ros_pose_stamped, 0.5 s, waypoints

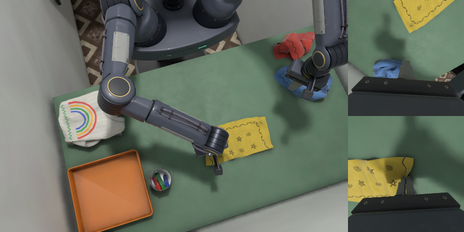R 571 -44 14, 0 3 -100, 0 -100 -3, 2. L 464 281 162, -1 0 -100, -70 -71 1, 0. Base. Camera 653 -196 984, -24 7 -97, 29 96 0
right_pose: {position: {x: 0.5715, y: -0.0436, z: 0.0136}, orientation: {x: -1.000, y: -0.002, z: 0.001, w: 0.013}}
right_gripper: {position: 0.0022}
left_pose: {position: {x: 0.4638, y: 0.2813, z: 0.1620}, orientation: {x: 0.925, y: -0.380, z: -0.002, w: 0.002}}
left_gripper: {position: 0.0000}
base: {forward: 0.0000, left: 0.0000, turn_left: 0.000}

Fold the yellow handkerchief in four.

right_pose: {position: {x: 0.5714, y: -0.0440, z: 0.0183}, orientation: {x: -1.000, y: -0.002, z: 0.002, w: 0.011}}
right_gripper: {position: 0.0000}
left_pose: {position: {x: 0.4639, y: 0.2814, z: 0.1619}, orientation: {x: 0.925, y: -0.380, z: -0.002, w: 0.002}}
left_gripper: {position: 0.0041}
